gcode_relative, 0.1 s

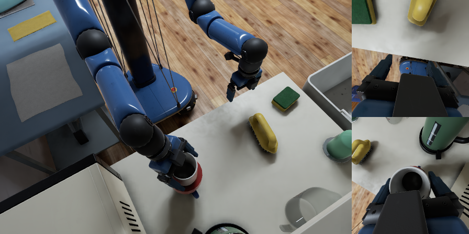R 827 -159 197, 39 31 -87, 61 -79 -1, 94. L 648 190 91, 0 0 -100, 0 -100 0, 94. Camera 982 -225 859, -43 17 -89, 49 87 -7

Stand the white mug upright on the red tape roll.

T1 G91 G1 X0.2 Y0.1 Z12.4 A0.0 B0.0 C0.0 S94.0
